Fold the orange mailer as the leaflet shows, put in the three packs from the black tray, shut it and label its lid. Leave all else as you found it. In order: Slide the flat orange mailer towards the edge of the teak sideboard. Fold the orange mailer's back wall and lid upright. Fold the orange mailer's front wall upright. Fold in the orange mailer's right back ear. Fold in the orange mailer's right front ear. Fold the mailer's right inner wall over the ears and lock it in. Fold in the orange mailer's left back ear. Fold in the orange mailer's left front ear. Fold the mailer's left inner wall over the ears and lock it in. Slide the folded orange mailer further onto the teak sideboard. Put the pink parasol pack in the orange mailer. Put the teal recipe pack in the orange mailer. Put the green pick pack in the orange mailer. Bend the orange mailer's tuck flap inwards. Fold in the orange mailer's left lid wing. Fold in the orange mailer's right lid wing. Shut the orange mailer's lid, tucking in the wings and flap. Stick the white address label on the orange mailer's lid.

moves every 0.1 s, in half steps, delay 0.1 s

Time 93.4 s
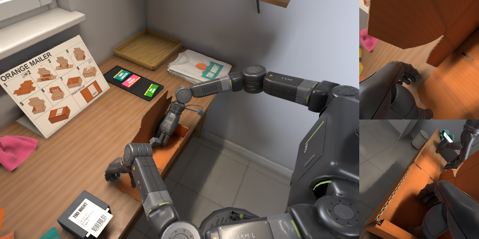C547 R508710415492600503453499412062t515508624i521585625m504585625r487586622l473584611e594641448 L470705359509597477581479445071t515496624i521410625m504410625r488410622l472408608e519642286

Rl500501500
Rt501500501l500501500
Ri499501500
R504510502l499502499 L502496504
hold
Ri499502500l499504499
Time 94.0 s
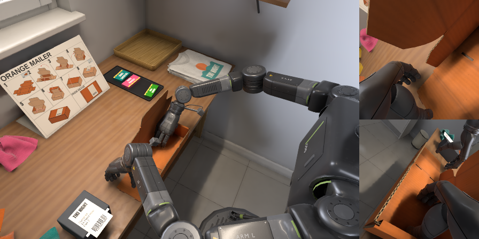C547 R508710415492600504453499412062t515508625i521585625m504585625r487586622l474584611e594641447 L470705359509597477581479445071t515496624i521410625m504410625r488410622l472408608e519642286

Rl500501500 L500498500
Ri499502501l500501499
Rl500502499
R504508502l500501499 L502502500
R504506502i500501500l499506498 L504510498
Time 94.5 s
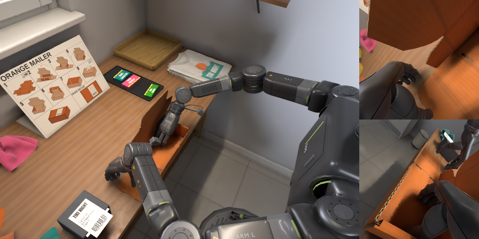C547 R508710415492600504453499412062t515508625i520585626m504585625r487586622l474583611e594641447 L470705360509597477581479445071t515496624i521410625m504410625r488410622l472408608e519642287

Rt500507500i500497500m500498500l498505498 L506516496
Rt501514499i500493500m500496500 L506516496
Rt501519498i500491499m500495500 L510512494
Rt501514498m500498499 L520504490
R508506500t500502500i500496500m500501500 L526502486500498500500
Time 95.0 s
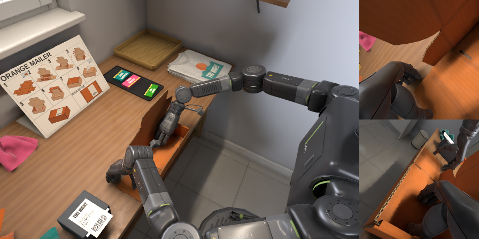C547 R508710415492600503453499412048t515519624i521583626m504582625r487586622l473584611e594641448 L471708359509597477581480445071t515496624i521410625m504410625r488410622l472408608e519644286

R512504500502498498500t500493501i500499500 L526502486498496500500
R516504498502496498500t499485501i501503500m500502501r500498500l500497500 L524502488498496498500i501502501
R516504496t499482500i501507500m500503500r501500500l500501500 L524502488498496498500
R518504496502496500500t500483500i501507500m500503500r500501500l500501500 L524502486i501504501
R518504494502494500500t500487500i501507500r500501500l499507498 L524504486498496498500e500496486
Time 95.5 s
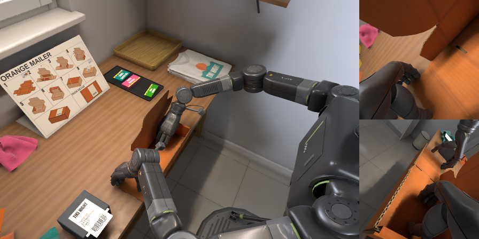C547 R510710414492600503454499411051t515516624i520581625m504583625r487585622l474581611e595641449 L476708357509597478582480446072t515496624i521407625m504410625r488410622l472408608e520644281

R516504492t500499500 L524504488498496498500i500505500
R516504492500496498500t500504500l500501499 L524504488498496498500
R514504494t500506500 L520504490i501505500
Rl500501500
Ri502502500l498506498 L504498498
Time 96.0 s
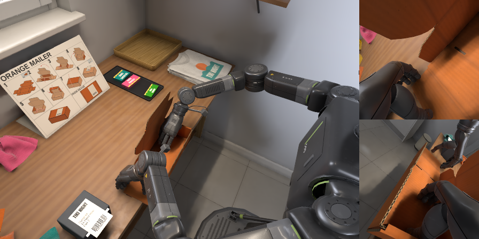C547 R513710413492600503457499410066t514505624i521587625m504586625r488586622l474582611e597641450 L481708354509597478584480449071t515496624i521411625m504410625r488410622l472408608e520644277

Rt501503500i502501501 L496492502i501502500
R504504500502498500500t501504500 L490482504
Rt501503501i501500501l500501500 L488472504i500499500
Rt500500501 L494460504i499498500
Rt500499500i500499500 L498448502i499497500
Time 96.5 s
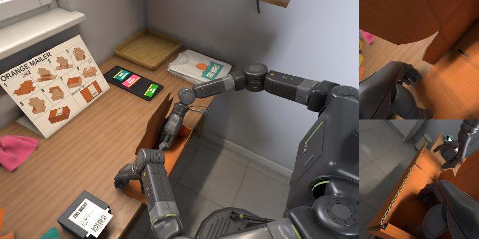C547 R513710413491600503458499409062t515509624i522587626m504586625r488586622l473585610e597641451 L479706354510597477584479449070t515496624i522413625m504410625r488410622l472408608e520643278

Rl499502499 L500452500
Rl499502499 L502472500
Rt500499500i500499500l499501499
Rl500501500
R504504500i500498500l500501500
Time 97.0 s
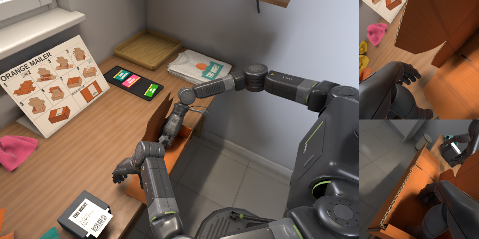C547 R513710413491600503458499409063t515509624i521587626m504586625r488586622l473584611e597641450 L479698354510597477584479449071t515496624i521410625m504410625r488410622l472408608e519640278

R504506500 L500500502504500498500
R504510500l499502499 L498508508518502490500
R504514502 L494516514534506478500
L490522518542508473500
R504514502t501500500i500498500l500501500 L490522522542510473500
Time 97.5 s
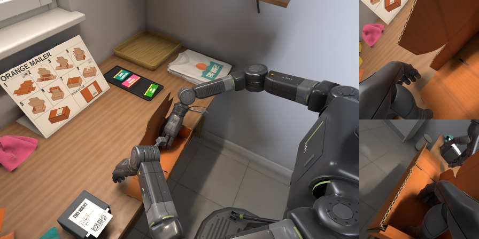C547 R513710412491600503458499409063t515508624i521586625m504586625r488586622l473583611e597641450 L479699356517598488581479445071t515496624i521410625m504410625r488410622l472408608e520641276

Rl500501500 L498522530534506480500
L510520538524504486500e504518512
Rl499502499 L528514540512502494500
R506514504t501502500 L540508530504502500500
L550506509508504510500
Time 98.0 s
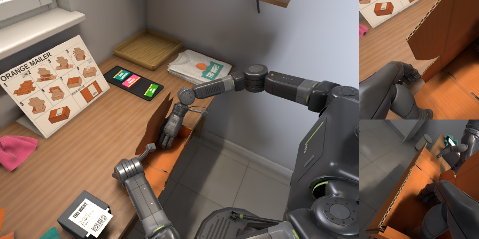C547 R513710412491600503458499409064t515507624i521585625m504586625r488586622l474584611e597641450 L480705365533594511575481436071t515496624i521410625m504410625r488410622l472408608e522647276

Rl500501500 L556506491514508516500
Rt501502500l499506498 L560506489516516512500
L558506501518522506500
L548506517518532506500i501503500
R506514504502500498500t501503500l500501500 L538506528520538510500
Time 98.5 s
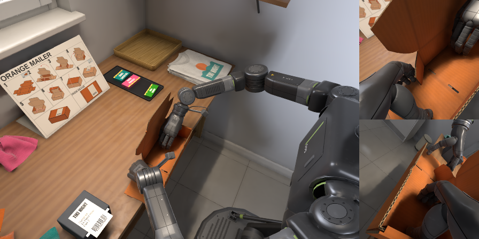C547 R513710412491600503458499409064t515507624i521585625m504586625r488586622l474584611e597641450 L493707366526595519569495428072t515496624i520408625m504410625r488410622l472408608e526650267

Rt501503501 L527500542520530514500i501503501
Rt501503501 L521496550520514516500
Rt501503501l499502499 L519496546512488516500
Rl499502499 L516496540506468512500
Rt501503500l499501499 L514496538502456512500i500499499
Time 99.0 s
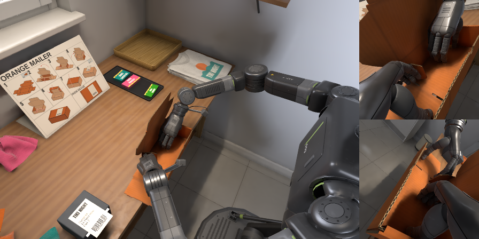C547 R513710412492600503458499409063t515507625i521586625m504586625r488586622l474585610e597641450 L499707375519594529556514418070t515496624i521412626m503411625r488410622l472408608e528655268

Rt501504500i500498501l500501500 L510496538502450512500m501498500
Rl500501500 L508496538498448514500
L502496538496446514500i500499500m501497500
Rl499502499 L498494536492446514500e525550580
Rt502503500 L496496534492448512500e521538588
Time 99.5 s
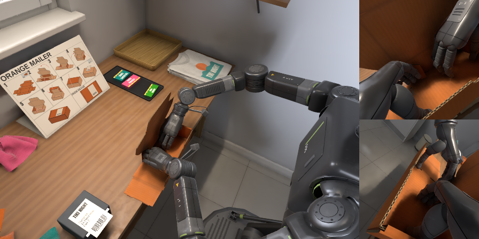C547 R513710413491600503458499409063t515508625i521586626m504586625r488586622l474584611e597641450 L501707385496595532582522446070t515496624i521411625m504412625r488410622l472408608e535670278

L494494516494476506500m500497500
Ri501497500l500501500 L494492488498514498500m500496500
Rl499506498 L492490466502542492500
L492488460504550490500m500496499
Ri501496500 L494488462504552490500
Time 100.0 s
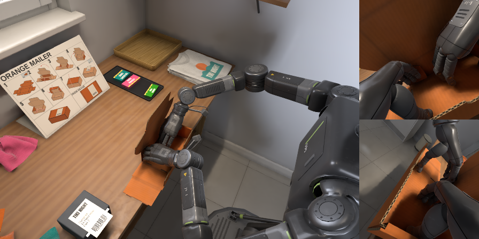C547 R513710413491600503458499409063t515508624i520587626m504586625r488586622l474584611e597641450 L501706386492595529585522452071t515496624i521410625m504410626r488410622l472408608e536671282

Rl500501500 L496488464504552490500
L492478460502548488500m500498500
L485462452496540486500
Ri501496500l499502499 L483448444492530486500m500499501
Rl499502499 L489442438490520490500m500500501e485434458
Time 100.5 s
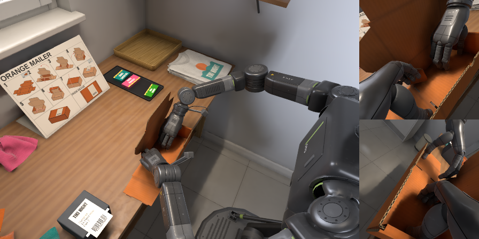C547 R513710413491600503457499409063t515508624i521586625m504586625r488586622l474585610e597641450 L500702376513595529560516421072t515496624i521410625m504408625r488410622l472408608e528655268

Rl499501499 L497438428488504496500m500502500e499442444
Rt501504500i501496500l500501500 L505436422488490502500e509448438
Rl500501500 L505452440490488504500m500502500
L504476472
Rl499502499
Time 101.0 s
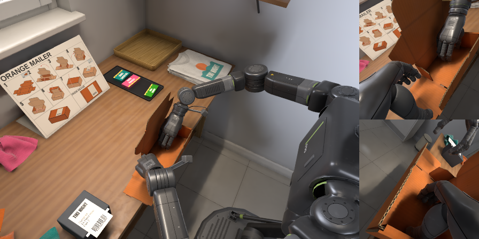C547 R513710413492600503457499409063t515507624i521586625m504586625r488586622l474584611e596641450 L499688360517596521557507418072t515496624i521410625m504409625r488410622l472408608e528641255

Rt501505500l499502499
Rl499501499
Rl500501500
Rt500505500l500501500 L502498500
Rl499505498 L522500490496506514500
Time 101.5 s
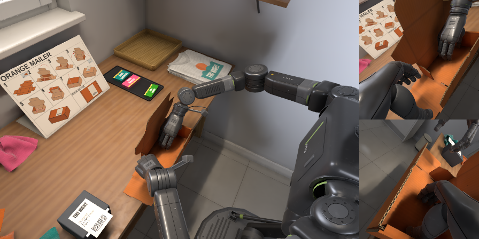C547 R513710413491600503457499410063t515507624i521586625m504586625r488586622l474583611e597641450 L499687358516597519558506419071t515496624i521410625m504410625r488410622l472408608e528641254

L552502473490516532500
Rl499501499 L576504463487522544500
Ri501495501l500501500 L578504459487524546500
Rl500501500 L570516465488520540500
Rt500505500 L558530475490516530500
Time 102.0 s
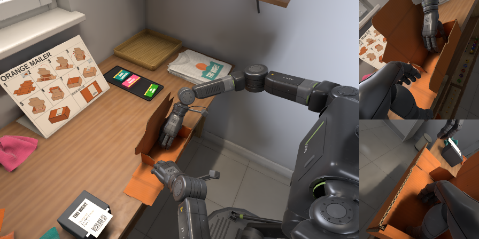C547 R513710413491600503457499410063t515508624i521586625m504586625r488586622l474583611e597641450 L510688351492599511545514412071t515496624i521410625m504410625r488410622l472408608e533640246

Rl499502499 L540546486494508518500
Rl499502499 L524558494
Rl499504499 L514564500
Rl500501500 L506562504
Rl500501499 L490546506498502500500
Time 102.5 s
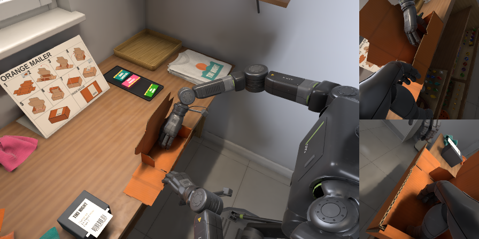C547 R513710412491600503457499410061t515509624i521585626m504586625r488586622l473584611e597641450 L519700347478597508536516408071t515496624i521410625m504410625r488410622l472408608e537645243

Rt500503501l499502499 L470526512
Ri502496500l499501499 L456510519496502498500
Rl500501500 L452502525494504498500e472492532
Rt501502500 L452496535494506496500r500499499
L457492543494508496500
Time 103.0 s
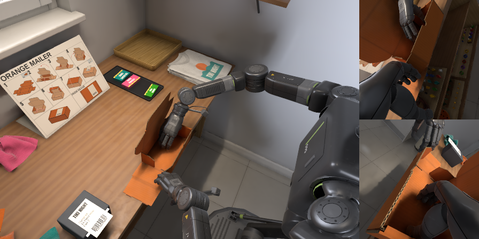C547 R513710412491600503457499410061t515509625i522584626m504586625r488586622l474583611e597641450 L511707351479598506534512407071t515496624i521410625m505411625r488410622l472408608e535648248

Ri501498500l499502499 L467490550494508494500
Rt501502500l499502499 L477488556494510492500m499499500
Rt501501500i500498500l499501499 L493488558494512490500
Rl500501500 L505488558492514486500
Ri500499500l499506498 L521488554490516482500
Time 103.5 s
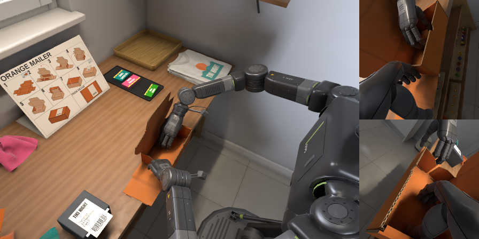C547 R513710412492600503457499410061t515509625i522584625m504586625r488586622l474582611e597641450 L505705364487599502526505404071t515496624i521411625m504410625r488410621l472408608e527646261

L531488548490520480500i500499500
L538490536490518484500
Rl499501500 L538492522494514488500
Rt501500499i500499500 L536496510496508494500
L534496502i500499500
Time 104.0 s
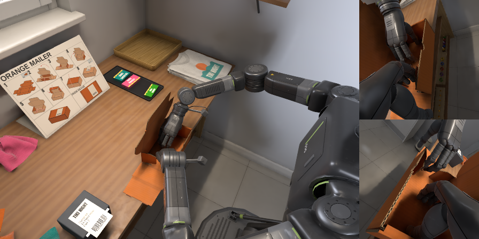C547 R513710412492600503458499409061t515509624i522585625m504586625r488586622l473584611e596641450 L513703373500600495512495401071t515496624i521411625m504410625r488410621l472408608e522645274

R506514502l500502499 L512496498502498500500
Rt501500500i500500501l500502499 L482492496504494500500e500492490
Rt501500501i499500501 L462482490508488498500e500486482
Rl500501500 L456472483510484496500
Rl500501500 L464464472514482490500
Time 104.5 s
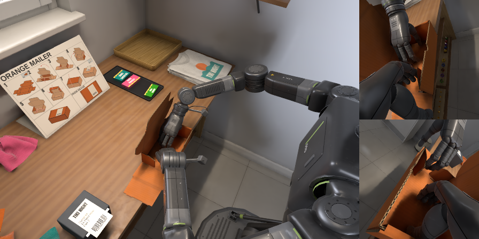C547 R513710412491600502458499409061t515509624i521584625m504586625r488586622l474584611e597641450 L511701372501600499517498401071t515496624i521410625m504410625r488410621l472408608e522644272

Ri499501500 L470456466516480486500i501501500
Rl499502499 L477446456520474480500i500501500
Rt502499500l499502499 L485440452524470474500
Rl499504499 L494454462518476478500
Ri499502500l500501500 L498478482
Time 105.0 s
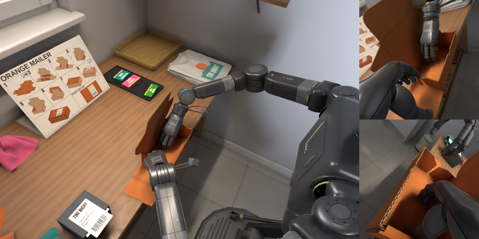C547 R513710412492600503458499409061t514509624i521584625m504586625r488586622l474583611e596641450 L505688362516597517538510408071t515496624i521410625m504410625r488410621l472408608e526640258

Rl499501499
Rl499502499
Ri500503500l499501499
Rl500501500
Rt502498501
Ri500503501
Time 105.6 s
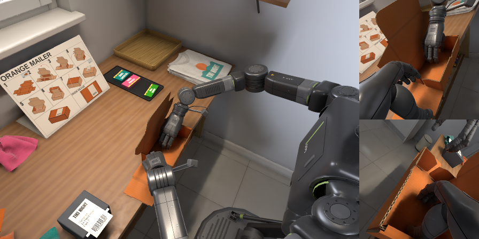C547 R513710412492600503458499409061t515509624i521585625m504586625r488586622l474583611e596641450 L505687361518597519541510409071t515496624i521410625m504410625r488410621l472408608e527639255

Rt503498501l499502499
Rl499502499
Rt502498500i500504500
Rl500501500
Rl499506498
Rt502497499i499505499 L500504494504498496500
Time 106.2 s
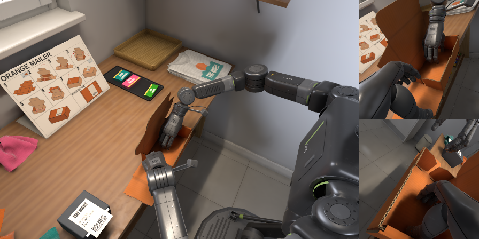C547 R513710412492600503458499409061t515509625i521584626m504586625r488586622l474583611e596641450 L505687361518597519541510409071t515496624i521410625m504410625r488410621l472408608e527639255

L500514474510490488500
Ri499505500l500501500 L499526452516482478500
L501530440520478474500
Rt502497500 L501532440522478474500
Rl499502499 L499532442522478474500
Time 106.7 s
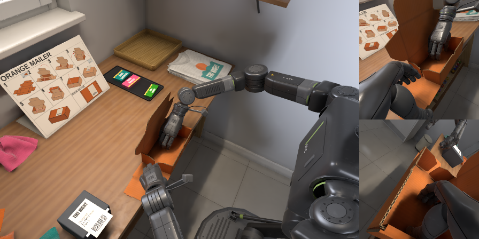C547 R513710412492600503458499409063t516508624i520586625m504586625r488586622l474585610e597641450 L505692352529590532553513416071t515496624i521410625m504410625r488410621l472408608e532640247

Rt501498501l499502499 L499532442520476472500
Ri500504500l499501499 L499532442520476472500
Ri501504500l500501500 L501532442520478474500
Ri501503500l500501500 L501532444520478474500
L501532446520478474500
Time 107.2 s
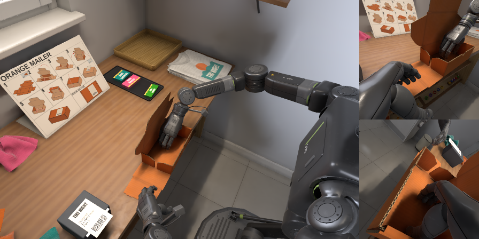C547 R513710412492600503458499409063t516507625i521586625m504586625r488586622l474584611e596641450 L506700338540574554571512431071t515496624i521410625m504410625r488410621l472408608e543641235

Rl499502499 L501534446520478474500
Rt500499500 L501538452520478474500e546542483
L500552466520478474500e550566497
Rl500501500 L498566482520480476500e548586515
Rl500501500 L496570504516484480500e540592532
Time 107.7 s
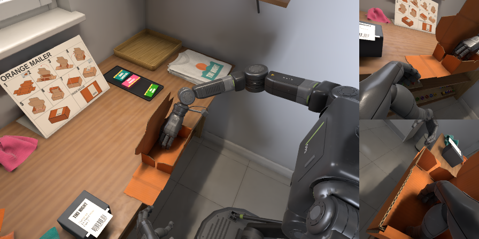C547 R513710412492600503458500409063t516508625i521586625m504586625r488586622l474583611e596641450 L505710327542553574585505448071t515496624i521410625m504410625r488410621l472408608e554650230

Rt500499500 L500566522512488482500e533588542
Rt499499500l499502499 L504542538506492490500e522564538
L507516542e512536526
Ri501502500 L506494536e502514512
Rl500501500 L506482526e498502502
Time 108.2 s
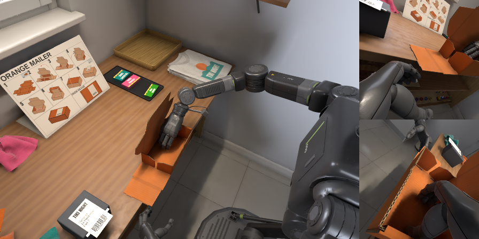C547 R513710412492600503458499409063t516508625i521586625m504586625r488586622l474582611e597641450 L506721333540544580589500455071t515496624i521410625m504410625r488410621l472408608e562668239

Rt499499499l499506498 L502470514498502500500
L498460506496506502500
L494446506492514504500
Rl500501500 L492434510490518506500
Rt499500500 L492430514488520508500
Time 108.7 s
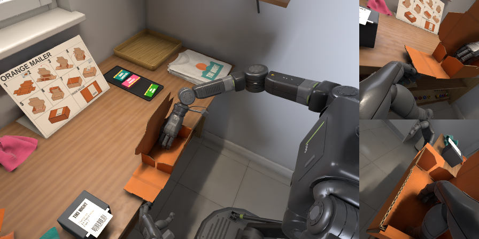C547 R513710412491600503457499410063t515507624i521586625m504586625r488586622l474584610e597641450 L506711336545547576586500449071t515496624i521411625m504410625r488410621l472408608e558664237

L496430518486518510500i501499500
Rt498501501l499502499 L498434530484514514500
Ri501501501l499502499 L500438540482508518500
Rl499501499 L503442546482506520500
Rl500501500 L503448544484504518500
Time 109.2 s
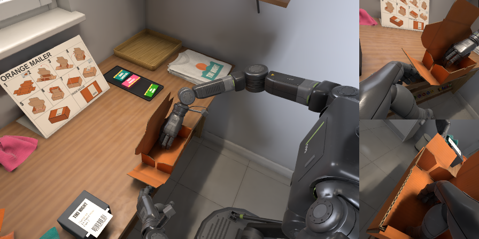C547 R513710412492600503457499410063t515508625i521586626m504586625r488586622l474584611e597641450 L505696342546562563580502440071t515496624i521411625m504410625r488410621l472408608e548651236

Rl500501500 L502470528490502510500
hold
Rl499502499
hold
Ri502501500 L500498502i500499500
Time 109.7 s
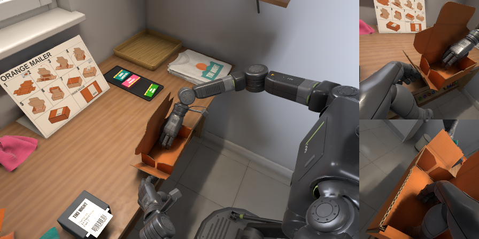C547 R513710412492600503457499410063t515508625i521586626m504586625r488586622l474584611e597641450 L505691346543569559579503438071t515496624i521411625m504410625r488410621l472408608e543646237

Rl500501500
Rl499506498
L502498506
Rt498501499 L502498506500502500500
Ri501501499l499501500 Li501498500
hold
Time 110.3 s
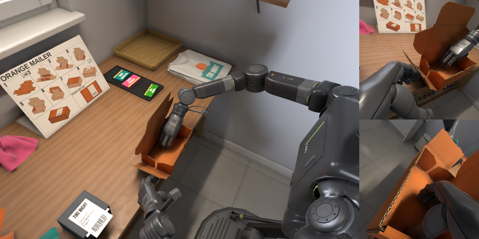C547 R513710412491600503457499410063t515508624i521586626m504586625r488586622l474585610e597641450 L505691346543569559578503438071t515496624i521411625m504410625r488410621l472408608e543646237

Rt499501500
Rl500502499
Ri500500501l500502499 L504490518494500508500
Rt500502501 L508478540484498518500
Rl500501500 L513472556480498526500
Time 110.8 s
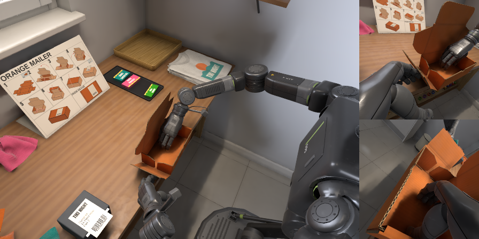C547 R513710412492600503457499410063t514508624i521586625m504586625r488586622l474584610e597641450 L506690347543570557578504438071t515496624i521410626m504410625r488410621l472408608e543646238

Ri501500501l500501500 L513472560478496530500e468500534
L511478556478496532500i500499500
Rt501501500l499502499 L511480556478496532500
Rl499502499 L509490550478496532500i500499499
Rl499501499 L509494546478494534500
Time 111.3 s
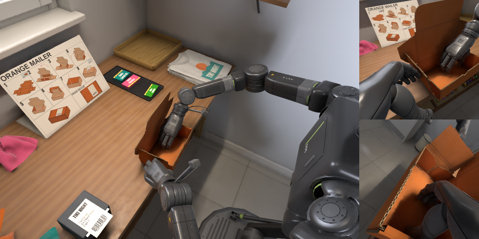C547 R513710412491600503457499410062t514508625i521586626m504586625r488586622l474585610e597641450 L508685360521587544578512439071t515496624i521410626m504410625r488410621l472408608e535648247

Rl500501500 L511500542476494534500
Rl500501500 L511502542476494534500
Rt501501500 L508506540480492532500i501498500
Ri500499500l499502499 L510514536486488532500
Rl499502499 L510520530494482532500i501498501
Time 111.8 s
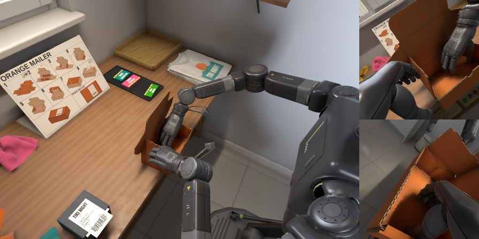C547 R513710412491600503457499409062t514508624i521586626m504586625r488586622l474584611e597641450 L508686370492596527577523440071t515496624i521411625m504410625r488410621l472408608e531656263

Rl499501499 L510526526498478532500
Rt502501500l500501500 L508530520500480530500e517544544
Rl499506498 L506532516496484526500
L504532510492488524500
L506532510488490522500
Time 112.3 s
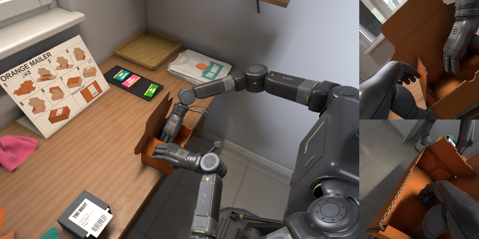C547 R513710412491600503458499409063t514508624i521586625m504586625r488586622l474583611e596641450 L509690375463590521577543452072t515496624i521409626m504410625r488410621l472408608e533667275

Rl500501500 L506528510480494520500
L506526512470496520500i501503500
Rt503501501l499501499 L504524510466494518500i501504500
Rl499502499 L504522508466492516500i501505500
Ri500498500l499501499 L504522504468492516500
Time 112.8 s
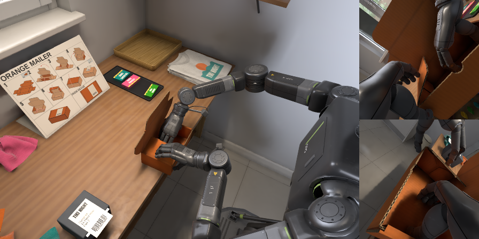C547 R513710412491600503458499409063t514508624i521586625m504586625r488586622l474585610e597641450 L510695378445583504571549450073t515497624i521407625m504410625r488410621l472408608e536672286

Rl500501500 L502522504470492514500i501506501e503502546
Rt503501500l500501500 L502522502470490514500t499499500i501506501e503502546
Rl499505498 L502520504470490514500t500499500i500507501e505502546
L502514500474500508500
Rl499501499 L498506494478514496500i500506500
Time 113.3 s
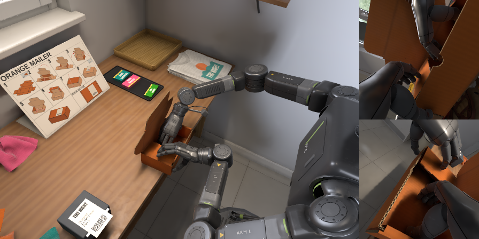C547 R513710412492600503458500409063t515508625i521586625m504586625r488586622l474584611e596641450 L510699378434573480569547444072t515496624i522409625m504410625r488410621l472408608e537673298

L494498488482524486500i500506500
Rl500501500 L492494488484528484500
Ri500497501l499506498 L496496490488520490500
Rt503501500
L500500498498502498500
